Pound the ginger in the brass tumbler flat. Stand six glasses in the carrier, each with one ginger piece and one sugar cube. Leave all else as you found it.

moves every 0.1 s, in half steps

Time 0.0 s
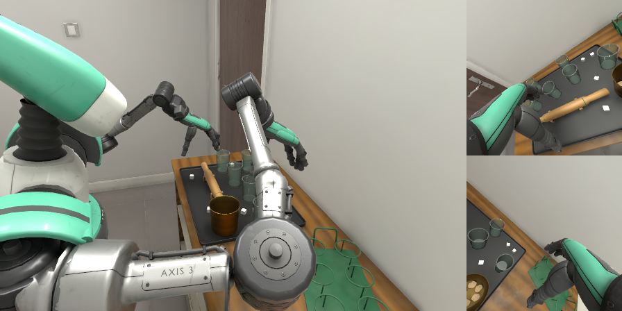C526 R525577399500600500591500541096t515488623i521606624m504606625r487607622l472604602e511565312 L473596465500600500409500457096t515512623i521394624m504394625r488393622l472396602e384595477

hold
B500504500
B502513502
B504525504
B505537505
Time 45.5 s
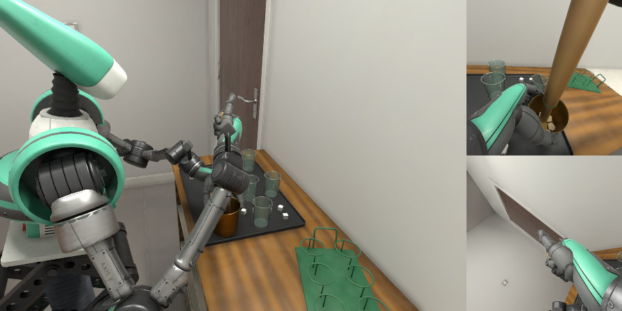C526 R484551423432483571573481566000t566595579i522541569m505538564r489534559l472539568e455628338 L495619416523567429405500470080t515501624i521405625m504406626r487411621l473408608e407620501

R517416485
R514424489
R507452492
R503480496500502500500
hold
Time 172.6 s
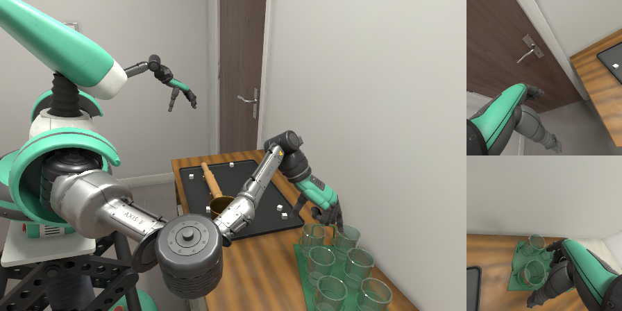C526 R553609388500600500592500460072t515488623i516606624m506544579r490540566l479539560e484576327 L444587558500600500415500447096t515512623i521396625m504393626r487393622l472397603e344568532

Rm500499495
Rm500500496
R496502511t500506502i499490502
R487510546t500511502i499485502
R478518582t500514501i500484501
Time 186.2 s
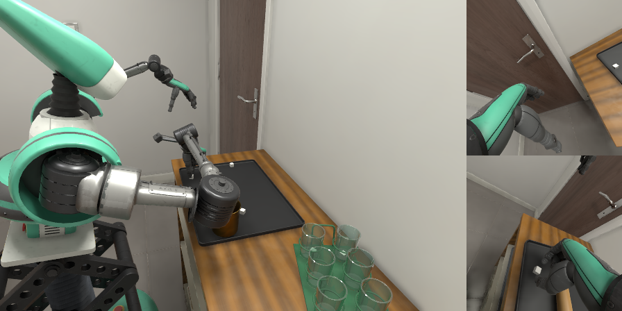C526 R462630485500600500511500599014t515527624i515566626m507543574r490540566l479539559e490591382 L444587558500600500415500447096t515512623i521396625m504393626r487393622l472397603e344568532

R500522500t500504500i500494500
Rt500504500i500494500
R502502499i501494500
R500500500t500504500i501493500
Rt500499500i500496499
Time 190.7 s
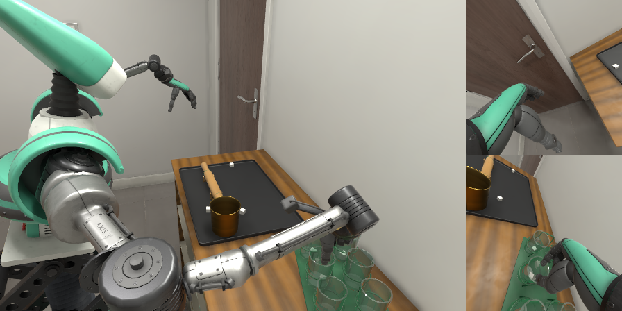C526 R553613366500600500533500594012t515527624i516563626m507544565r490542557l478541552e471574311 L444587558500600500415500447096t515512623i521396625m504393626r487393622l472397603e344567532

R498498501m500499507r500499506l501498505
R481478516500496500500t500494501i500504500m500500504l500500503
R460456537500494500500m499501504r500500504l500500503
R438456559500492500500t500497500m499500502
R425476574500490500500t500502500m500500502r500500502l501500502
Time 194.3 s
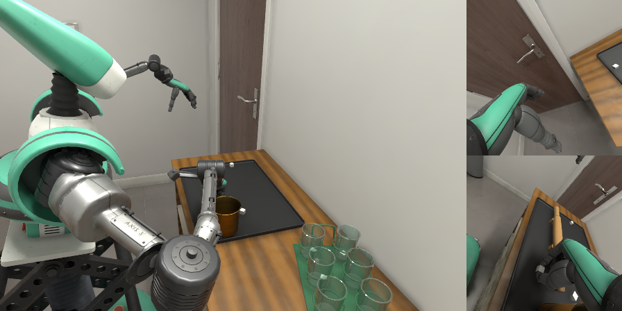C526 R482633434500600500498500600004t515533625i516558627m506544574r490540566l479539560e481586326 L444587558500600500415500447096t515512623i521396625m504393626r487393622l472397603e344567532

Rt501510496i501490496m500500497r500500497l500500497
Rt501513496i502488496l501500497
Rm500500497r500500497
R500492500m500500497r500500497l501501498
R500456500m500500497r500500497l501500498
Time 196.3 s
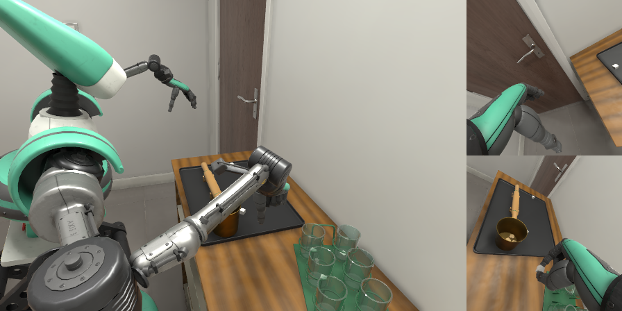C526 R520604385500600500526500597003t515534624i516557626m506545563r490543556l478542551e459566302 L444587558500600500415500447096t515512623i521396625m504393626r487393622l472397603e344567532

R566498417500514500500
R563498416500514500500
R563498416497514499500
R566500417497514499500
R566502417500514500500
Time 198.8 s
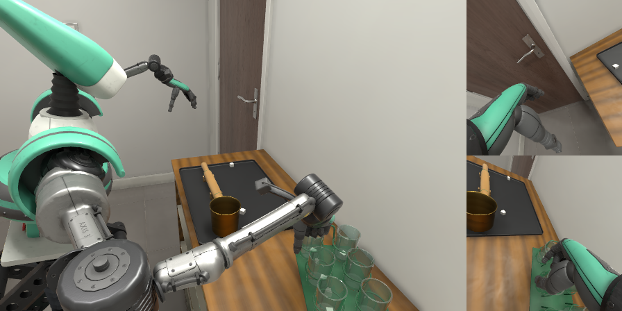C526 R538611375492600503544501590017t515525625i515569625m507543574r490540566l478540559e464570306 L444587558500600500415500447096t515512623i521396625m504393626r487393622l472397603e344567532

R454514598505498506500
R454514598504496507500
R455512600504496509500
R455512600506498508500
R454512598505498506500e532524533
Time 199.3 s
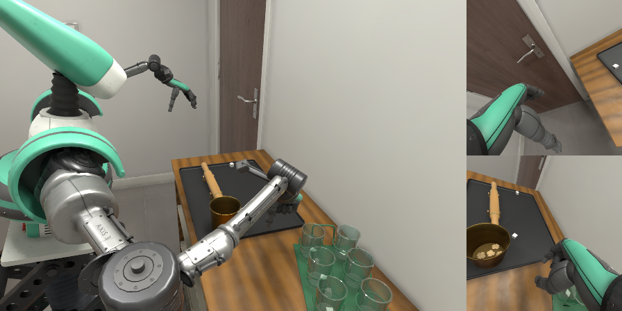C526 R526615401484599507541500591017t515525625i515569625m507543574r490540566l479539560e471576312 L444587558500600500415500447096t515512623i521396625m504393626r487393622l472397603e344567532

R454514598504496507500e535524539
R454514598504496507500e538524546
R456516597504498509500
R463532583505498506500
R470550561504498505500
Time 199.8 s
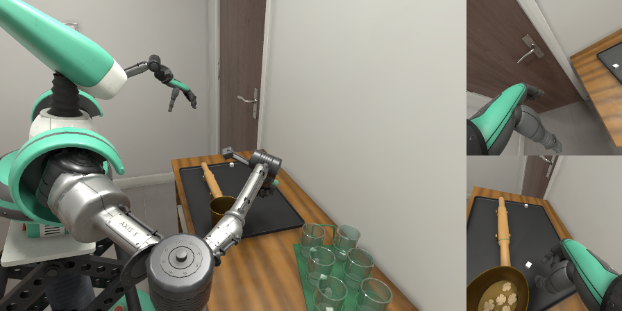C526 R514620427477597509539500592017t515525625i515569625m507543574r490540566l479539560e481583324 L444587558500600500415500447096t515512623i521396625m504393626r487393622l472397603e344568532

R483542533
hold
hold
hold
R495504503496494487500
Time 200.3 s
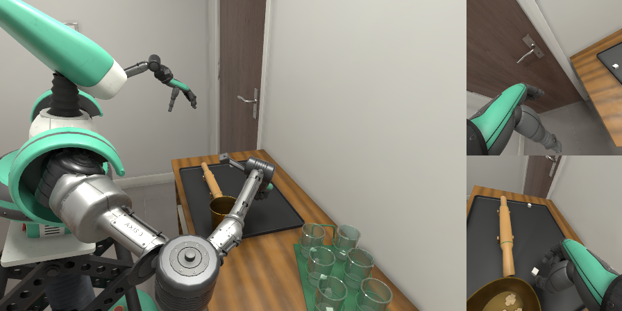C526 R512626431476597510538500592017t515525625i515569625m507543574r490540566l479539560e481586326 L444587558500600500415500447096t515512623i521396625m504393626r487393622l472397603e344567532

R487510506491488473500
R484514508488486466500
R487516506489486468500t500503500i500498500
R493522504492490479500t500506500i500496500
R496526500
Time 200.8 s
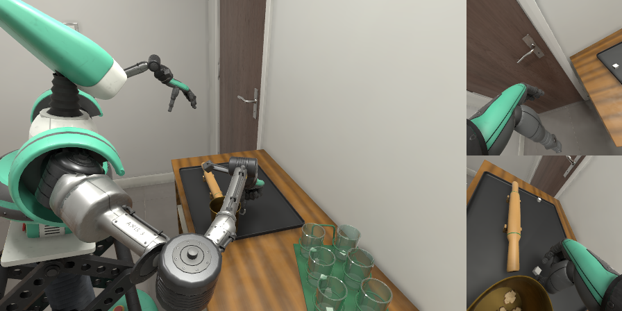C526 R510630432500600500528500596013t515527625i515568625m507543574r490540566l479539560e482587327 L444587558500600500415500447096t515512623i521396625m504393626r487393622l472397603e344567532

R499520498t500505500i500496500
R500510500t500504500i500496500
Rt500505500i500496500
R500500500t500505500i500496500
Rt500505500i500496500
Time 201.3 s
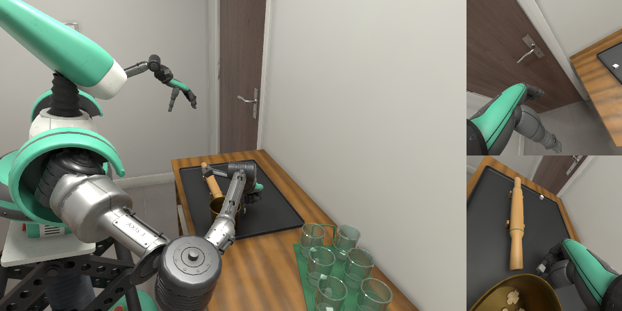C526 R510633432500600500528500596004t515534625i515562625m507543574r490540566l479539560e482588327 L444587558500600500415500447096t515512623i521396625m504393626r487393622l472397603e344567532

Rt500502499i500498499
Rt501505498i501494498m500500499r500500499l500500499
Rt501510497i501490497m500500497r500500497l500500497
R499492498t501511496l501500497
R499456498t501512496i501490497m500500497r500500497
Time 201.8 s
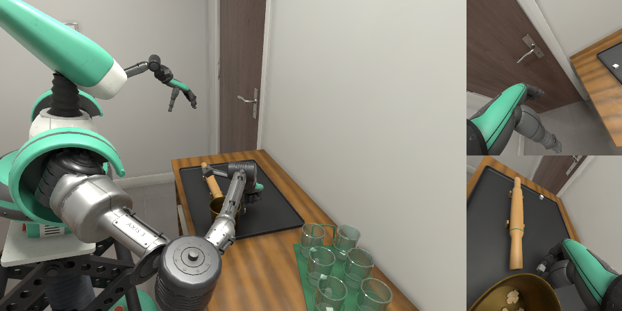C526 R510633432500600500528500596001t515536624i516560625m507544572r490540564l479539558e482587327 L444587558500600500415500447096t515512623i521396625m504393626r487393622l472397603e344568532

R505420496i502489497m500500497r500500497l501501497
R521412479500502500500m500500497r500500497
R538426459500504500500m500500497r500500497l500500498
R555452440500506500500t502511497m500500497r500500497l500500498
R568474429500506500500e482474469
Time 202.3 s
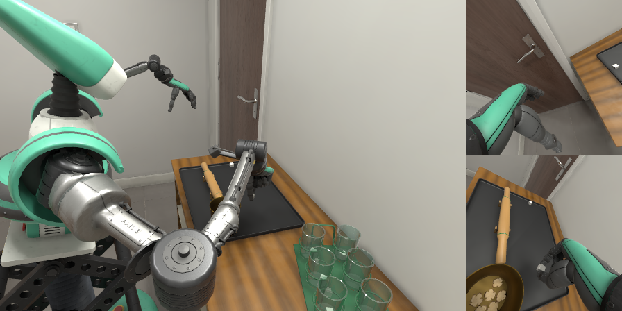C526 R517614424501600500531500595001t514536624i516560626m507544567r491540559l479540554e481581324 L444587558500600500415500447096t515512623i521396625m504393626r487393622l472397603e344567532

R572486425498506501500m500500497r500501498l500501498
R572486425498506501500
R571488423500506500500
R572488425500506500500t503511496m500501498r499501499l500501499
R572488425500506500500
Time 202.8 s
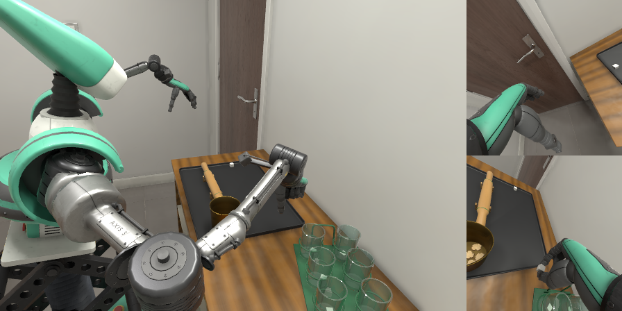C526 R536610404500600500536500593001t514537624i516560626m507544564r490541557l479541551e477577318 L444587558500600500415500447096t515512623i521396625m504393626r487393622l472397603e344568532

R572486425500506500500
R571486423500508500500i501489496r500501499
R570486426498508501500
R570486426497506499500
R570486426499506498500e516492519
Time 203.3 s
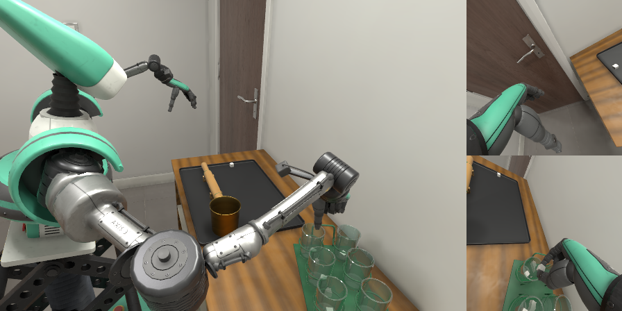C526 R555607384499600500541500591001t515536624i516560625m507545563r490542556l478541551e478577319 L444587558500600500415500447096t515512623i521396625m504393626r487393622l472397603e344567532

R572486425499506498500e519490524
R571490427499506498500
R563514434500506500500
R552534446500506500500t502508498i501492498r500501500
R531540467t501503499i501497499
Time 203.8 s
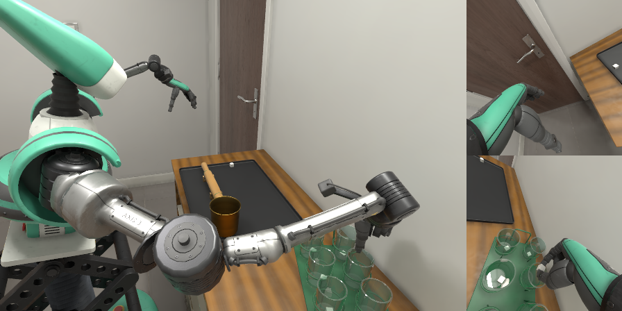C526 R572609366499600501546499589002t515536624i516560625m507545563r490542556l478541551e484576328 L444587558500600500415500447096t515512623i521396625m504393626r487393622l472397603e344567532

R512530488t500499500i500501500r500499500
R502516499t500499500i500501500r500499500
R498508501t500498500i499502500
R498502501t500498500
Rt500497500i500503500
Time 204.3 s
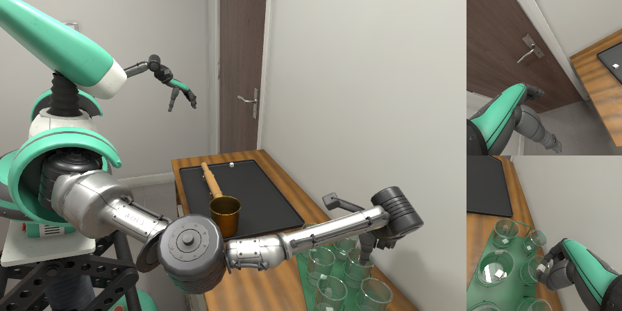C526 R574613365500600500546500589005t515534624i515563625m507545563r490542556l478541551e484577329 L444587558500600500415500447096t515512623i521396625m504393626r487393622l472397603e344567532

Rt500496500m500499503r500499502l500499501
Rt500496500i500501500m500500504r500499504l500499503
R499496503m500497505l501497504
R491476518500502500500t501494500i500504500m499499506r500499506l501499505
R479454539500504500500m499500504
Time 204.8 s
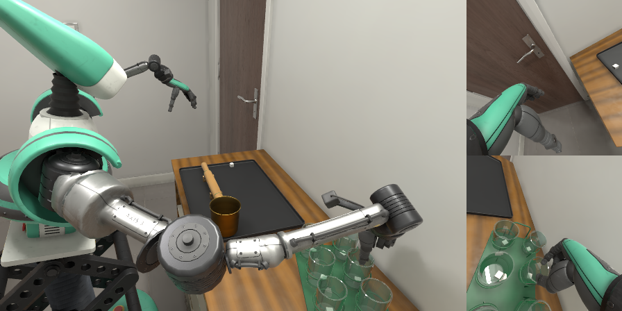C526 R574613365500600500547500588010t515529624i515565626m507543568r490541560l479539554e484577328 L444587558500600500415500447096t515512623i521396625m504393626r487393622l472397603e344567532

R465464566499508498500m500501504r500500504l500500502
R455492591500510500500t500499500l500500502
R449512601500510500500m500500502r500500502e490504485
R450516602500510500500m500500502l500500502e494502492
R449514601502510499500
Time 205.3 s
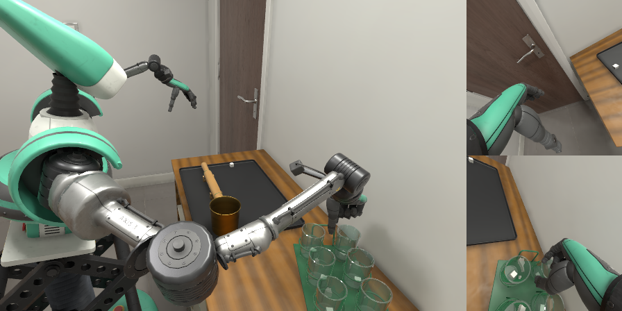C526 R562609388501600499554500584017t515524624i515569626m506543573r490540566l479539559e482577324 L444587558500600500415500447096t515512623i521396625m504393626r487393622l472397603e344567532

R448514603503510501500
R448512603501510502500
R450512602500512500500
R450512602500512500500
R449514601502510499500
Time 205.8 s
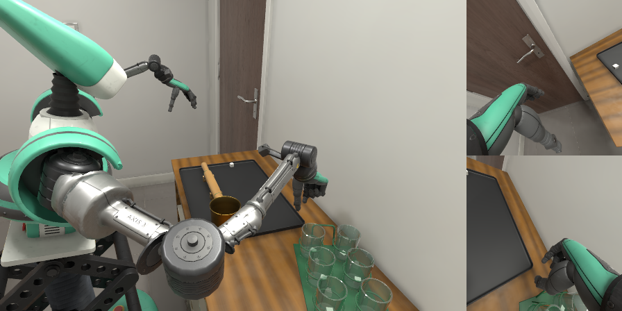C526 R550612413500600499561500579017t515524624i515569626m507543574r490540566l479539560e485581330 L444587558500600500415500447096t515512623i521396625m504393626r487393622l472397603e344567532

R449512601502510499500e521510548
R449514601500512500500e523506556
R450510602500512500500e524508564
R450514602500510500500e522512572
R452512602502510499500
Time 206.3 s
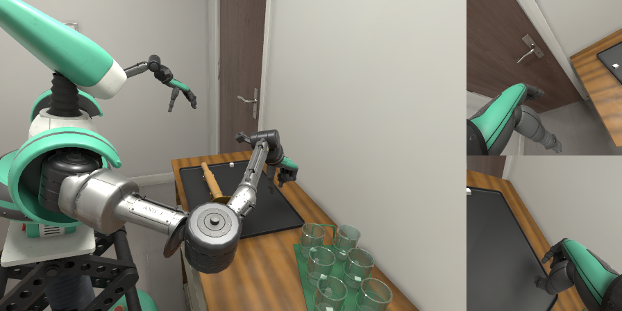C526 R535617442500600499569500572017t515524624i515569626m507543574r490540566l479539560e491583346 L444587558500600500415500447096t515512623i521396625m504393626r487393622l472397603e344567532

R449512601502512499500
R449514601500512500500
R449512601500510500500
R450512602500510500500e501502593
R449514601502510499500e494498597
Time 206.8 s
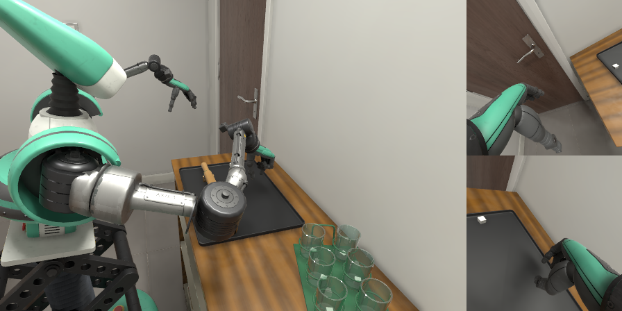C526 R522620469500600499576501565017t515524624i515569626m507543574r490540566l479539560e493586370 L444587558500600500415500447096t515512623i521396625m504393626r487393622l472397603e344567532

R449512601502510499500e486500598
R449510601502510499500e477500603
R449514601500512500500e469498604
R450512602499512498500e458494605
R449514601499510498500e449490605
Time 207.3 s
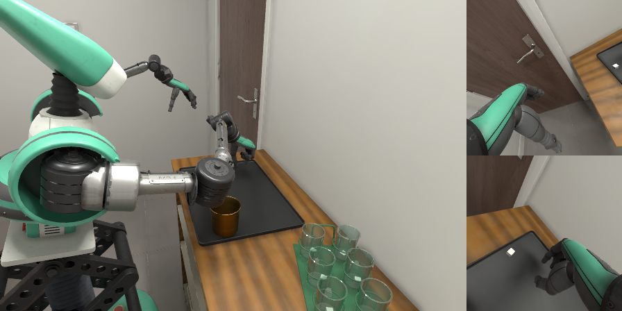C526 R509624496500600499582501557017t515524624i515569626m507543574r490540566l479539560e485585397 L444587558500600500415500447096t515512623i521396625m504393626r487393622l472397603e344567532

R449512596502510499500e445474598
R466506563e464474562
hold
hold
hold
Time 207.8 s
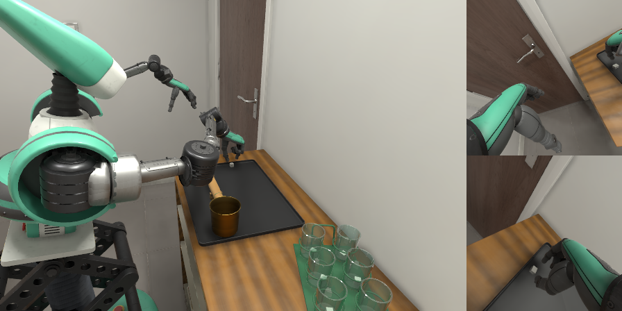C526 R501625510500600500585500553017t515524624i515569626m507543574r490540566l479539560e478581411 L444587558500600500415500447096t515512623i521396625m504393626r487393622l472397603e344567532

R500500500
hold
R499506503
R498518505e496494506
R497528508t500505500i500495500e494492510
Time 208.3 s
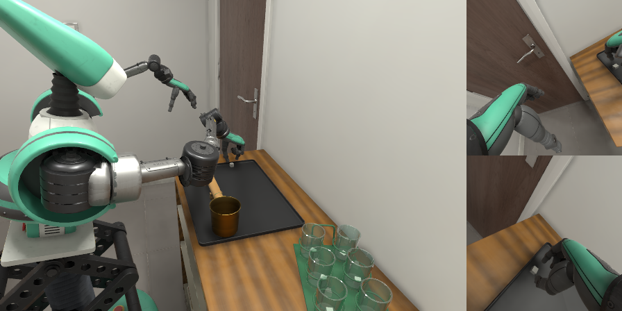C526 R501627510500600500585500553017t515524624i515569626m507543574r490540566l479539560e477581411 L444587558500600500415500447096t515512623i521396625m504393626r487393622l472397603e344567532

R498530505
R498526501i500494500
R499516498t500504500i500494500
R500506500i500494500
R500502500t500504500i501494500
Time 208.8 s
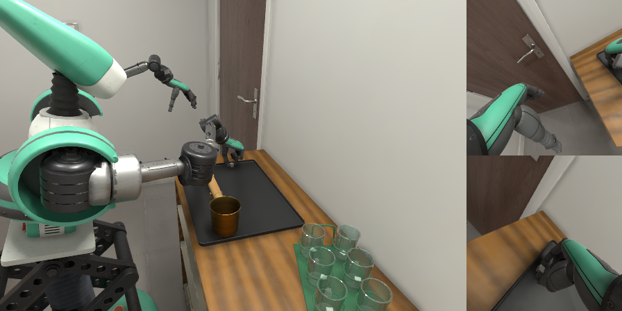C526 R501633511500600500585500553006t516531624i515561626m507543574r490540566l479539560e476582412 L444587558500600500415500447096t515512623i521396625m504393626r487393622l472397603e344567532

Rt500504500i501494500
Rt499500500i500498499
Rt500504499i501494498m500500499r500500499l500500499
Rt501509497i502490496m500500497r500500497l501500497
Rt502512496i502489496
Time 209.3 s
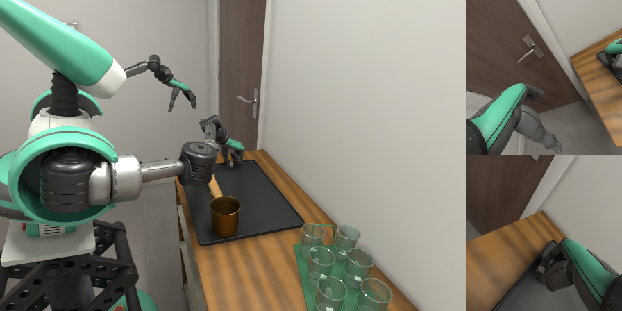C526 R501633511500600500585500553004t515532625i516557626m507543573r490540566l479539559e476582412 L444587558500600500415500447096t515512623i521396625m504393626r487393622l472397603e344567532

R507490483m500500497r500500497l501501497
R522470449t501512497m500500497r500500497
R536458418500502500500i501489496m500500497r500500497l500500498
R542464399m500500497r500500497l500500498e558488405
R544474394e550490398
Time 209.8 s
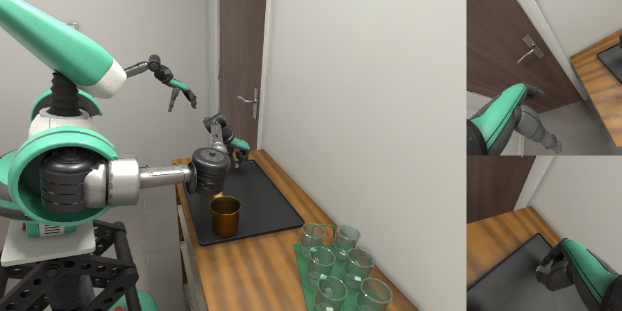C526 R507627497500600501585499552002t515533624i516557625m507543568r491540560l479540554e486581397 L444587558500600500415500447096t515512623i521396625m504393626r487393622l472397603e344567532

R544480394t502511496m500500497r500500497l500501498e540494396
R544480394e530494398
R544480394m500500497r499501498l500501498e523494397
R546478393e515492399
R546480393498502501500e506492399
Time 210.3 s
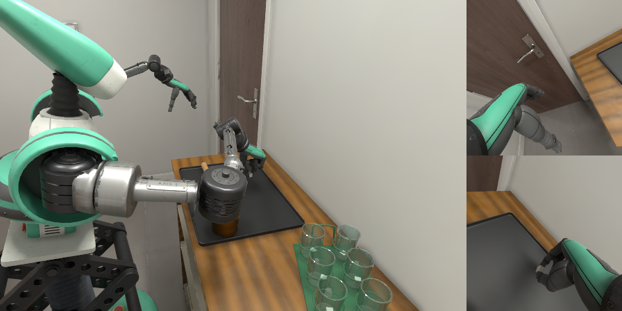C526 R519621469500600501585499552002t515533624i516557625m507544564r490540557l479541552e494579370 L444587558500600500415500447096t515512623i521396625m504393626r487393622l472397603e344567532

R544480394m500501499r500502499l500501499e499490402
R542482395e491490404
R542482395e486490407
R545480396e480488409
R545482396e476488414
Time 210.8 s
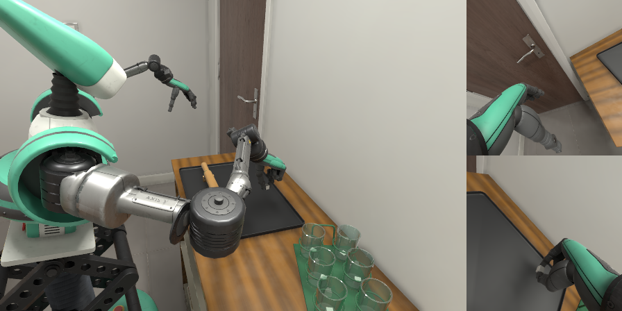C526 R530617441500600500586500551003t515533624i516557625m507544563r490542556l478542551e492577345 L444587558500600500415500447096t515512623i521396625m504393626r487393622l472397603e344567532

R545480396e471488423
R544480394500502500500e467484423
R542480395
R542482395498502501500
R545480396
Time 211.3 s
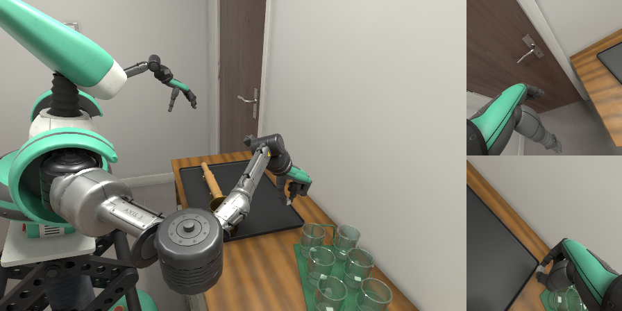C526 R542611414500600500586500551003t515533624i516557625m507544563r490542556l478542551e483573325 L444587558500600500415500447096t515512623i521396625m504393626r487393622l472397603e344568532

R545482396
R545482396
R545480396
R544482394
R543482397500502500500
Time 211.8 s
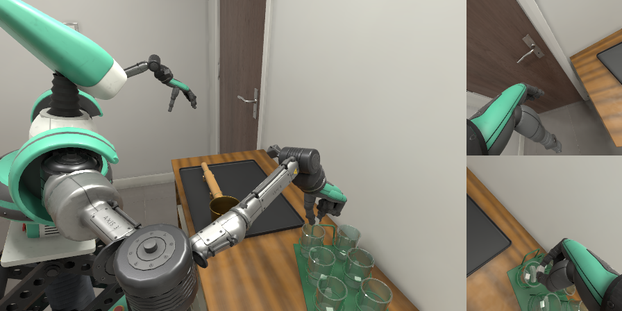C526 R554607386500600500586500550003t515533624i516557625m507544563r490542556l478542551e474571314 L444587558500600500415500447096t515512623i521396625m504393626r487393622l472397603e344567532

R543482397
R543480397
R544480394
R544484394
R545492396498502501500
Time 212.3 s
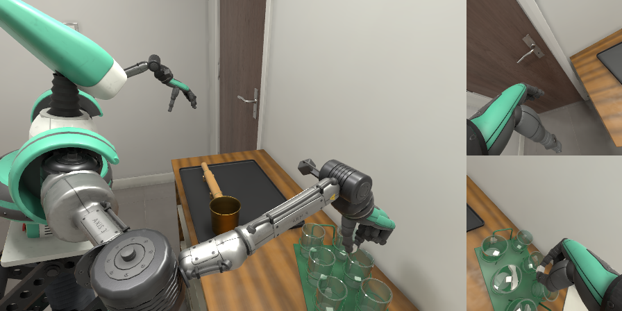C526 R566602358500600500587500550003t515533624i516557625m507544563r490542556l478542551e471570311 L444587558500600500415500447096t515512623i521396625m504393626r487393622l472397603e344567532

R540510405e504496505
R533544422t503512497i502490497m500501499r500501499e504502505
R522558445t502506498i501494498r500501500e500504500
R509552473t500501500i500499500m500499500r500499500
R502528495t499499500i500500499m500499501r500499500
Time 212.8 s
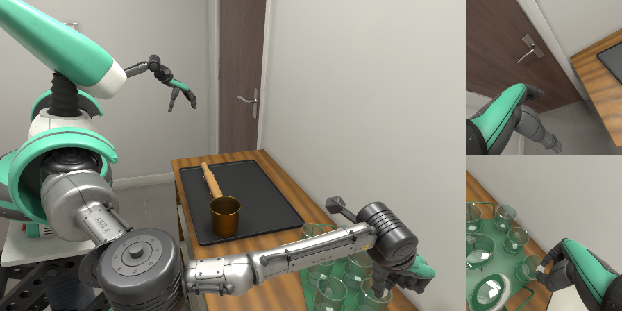C526 R573611340500600500587500549004t516532624i516557626m507545563r490542556l478542551e472570311 L444587557500600500415500447096t515512623i521396625m504393626r487393622l472397603e344567532

R498512501t499498500i500501500
R498504501t500498500i500502500
Rt500497500i499502500
Rt500495500i499503500
hold
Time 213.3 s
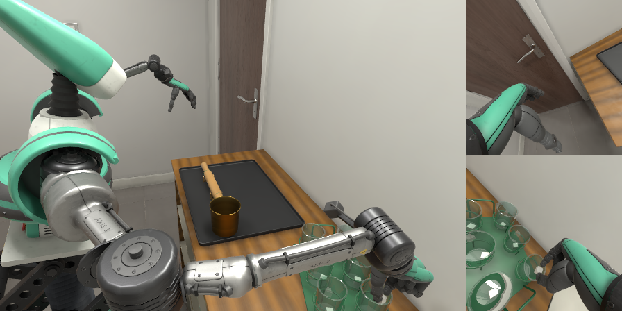C526 R573613341500600499587500549007t515530623i515561626m507544563r490542556l478542551e471571311 L444587558500600500415500447096t515512623i521396625m504393626r487393622l472397603e344567532

Rt501495500
R494496505t500495501
R480484519t500495501
R472474525502500499500
R481480516t500501500i500503499m500499503r500500503l500499501
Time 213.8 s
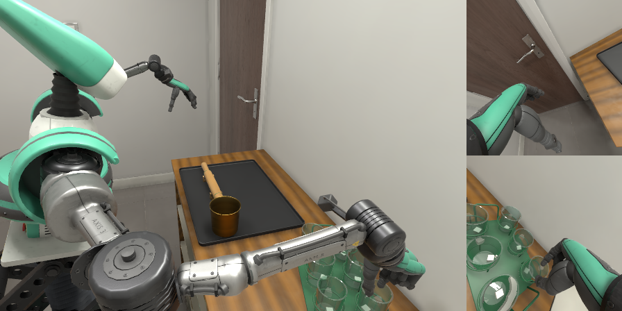C526 R571611343500600500587500549013t515525624i515562626m507544563r490542556l478542551e469570309 L444587558500600500415500447096t515512623i521396625m504393626r487393622l472397603e344567532

R494492505t500503500i500503500m500500504r500499503l501498505
Rm500500503r500499507l500498504
Rt500502500m499500507l501498504
Rl501498503
Rm500500501r500499502l500500502
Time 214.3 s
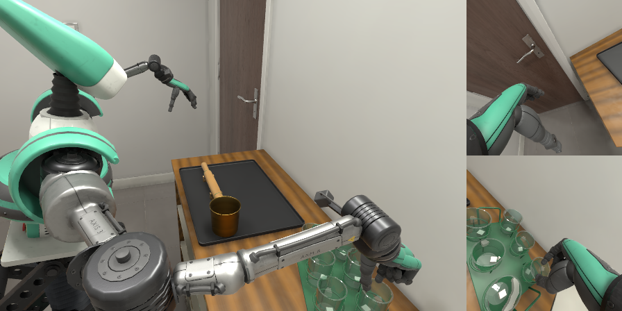C526 R569609344500600500587500549012t515528624i515565626m506543572r490541563l479539556e469570309 L444587558500600500415500447096t515512623i521396625m504393626r487393622l472397603e344567532

Rt500498501i500504501m500500501r500499502
Rt499487502i500516502m499499514r500496509l500500503
Rt499473502i501526501m498520543r499503532l501498521
Rt500468499i504531498m498544548r497540554l498516545
Rt501474496i503521497m499555534r496559546l493552544
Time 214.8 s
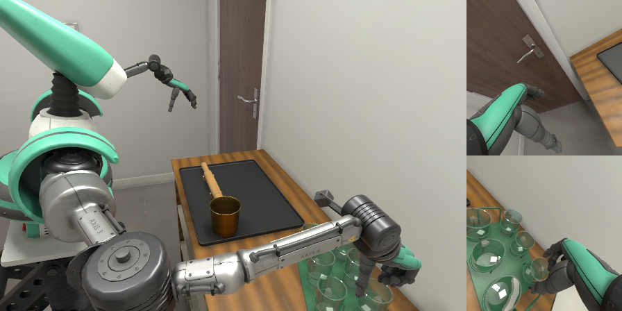C526 R569609344500600500587500549060t514502626i517593627m504562614r489546603l480538583e469570309 L444587558500600500415500447096t515512623i521396625m504393626r487393622l472397603e344567532

Ri504513497m500539511r497559519l490563521
Rt500493498m500522501r501532501l496541500
Rm500511499r501514498l501516495
Rr501505499l501508496
R486498513503496505500m500502500
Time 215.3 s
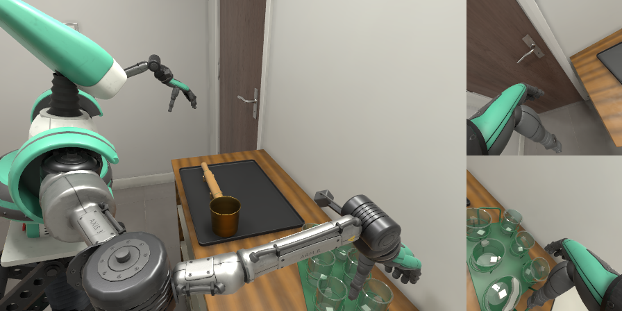C526 R569609344500600500587500549096t515488623i521606624m504606625r487606622l472601604e469570309 L444587558500600500415500447096t515512623i521396625m504393626r487393622l472397603e344567532

R464496540510486515500
R443494561515478522500
R436494569519476524500
R434494570519476526500
R437494571519476526500
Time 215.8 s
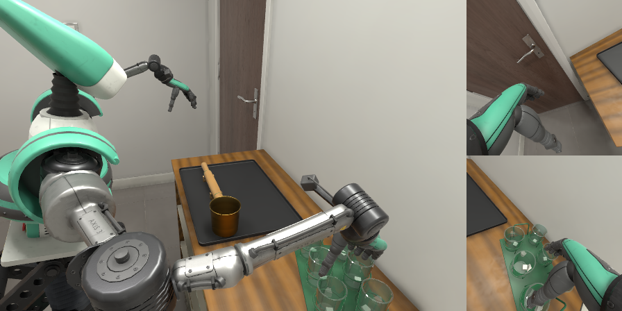C526 R557608357484598510578506562096t515487623i521606624m504607625r487607622l472604602e469570309 L444587558500600500415500447096t515512623i521396625m504393626r487393622l472397603e344567532

R437494571519474526500
R435494572519474526500
R435494572520476528500
R435496572520476528500
R437496571519476526500
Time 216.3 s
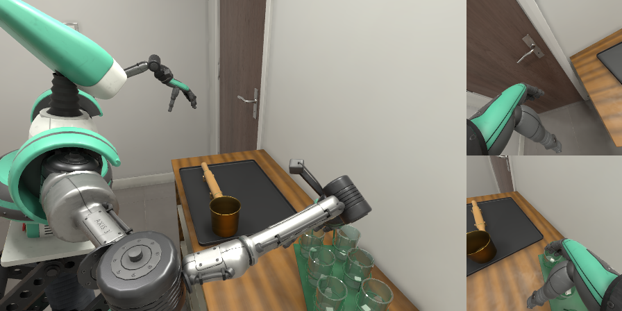C526 R537606379456587520558510581096t515487623i521606624m504607625r487607622l472604602e472572312 L444587558500600500415500447096t515512623i521396625m504393626r487393622l472397603e344567532

R437496571519476526500
R438496573519476526500e519508520
R435496572519476526500e519508520
R435500572519476524500e520512523
R435508572519476526500e522520527
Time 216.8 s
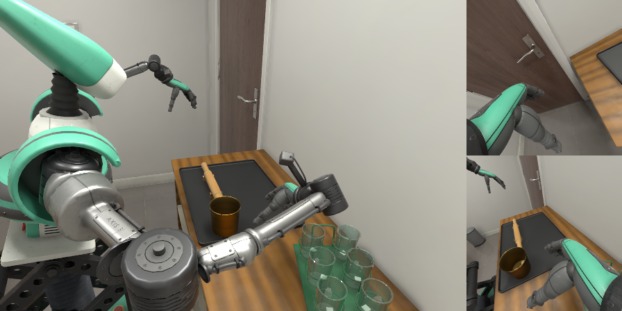C526 R519605398433571521536506593096t515487623i521606624m504607625r487607622l472604602e476575317 L444587558500600500415500447096t515512623i521396625m504393626r487393622l472397603e344567532

R440524569519478524500
R450556558514480520500
R466562539509486514500
R482536518505494506500
hold
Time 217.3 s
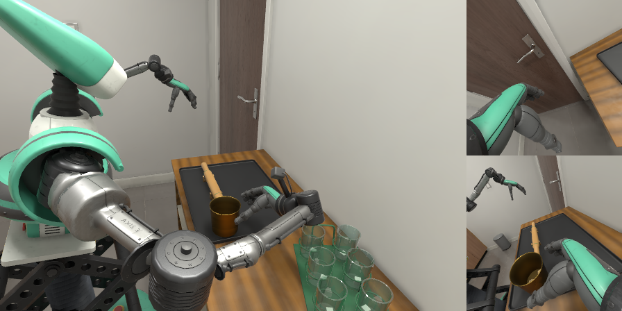C526 R508615410420558517521500598096t515487623i521606624m504607625r487607622l472604602e480581323 L444587558500600500415500447096t515512623i521396625m504393626r487393622l472397603e344567532

R499498498
hold
hold
R487510504
R473520509
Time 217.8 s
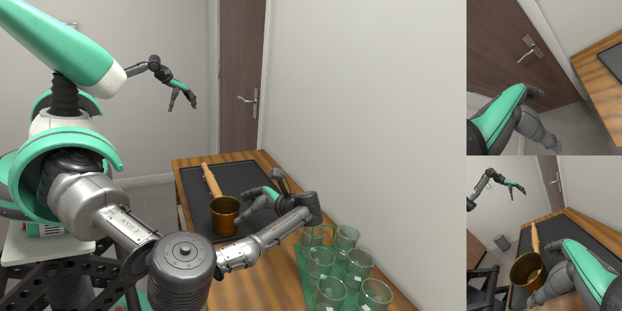C526 R507616410420558517521500598096t515487623i521606624m504607625r487607622l472604602e480581323 L444587558500600500415500447096t515512623i521396625m504393626r487393622l472397603e344567532

R467526510
R467526510
R466530508
R466532508t500508502i500494501m500497500r500497500l500498501
R474524506t500514502i500488501m500491500r500492500l500494503
